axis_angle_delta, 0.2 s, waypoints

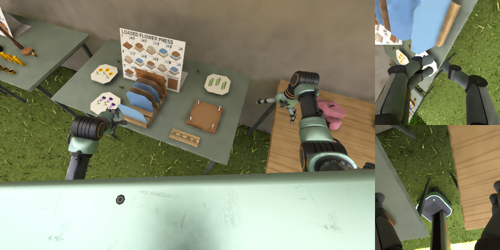R 511 -477 121, 0 0 -100, -59 -81 0, 126, tips 0 -96 131, 12 95 133, -12 95 133. L 449 318 197, 57 12 -81, -82 6 -57, 14, tips 0 16 146, 12 -15 147, -12 -15 147. Base. Camera 103 -10 804, 45 -1 -89, -3 -100 -1

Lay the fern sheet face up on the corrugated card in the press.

right position: 0.6 0.4 -0.1; rotation: -0.52 0.85 0.04 0.5; index: 0.0 0.0 0.0; middle: 0.0 0.0 0.0
left position: 0.6 0.4 -0.5; rotation: -0.50 0.86 0.02 0.5; gripper: 1.4; index: 0.0 0.1 0.0; middle: 0.0 0.1 0.0
base: 4.5 0.8 3.8
